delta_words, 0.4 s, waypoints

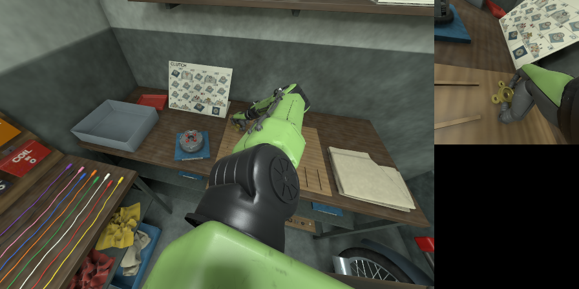R 128 661 651, 0 100 -1, -66 0 75, 24, tips 16 20 107, 16 73 107, 7 45 63, -10 43 56. Base. Head -66 52. Camera 671, 0 79 61, 100 0 0

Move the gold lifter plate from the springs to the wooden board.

R up 1 ccw 1 close 1t500500500m500500500r500500500 B500500500
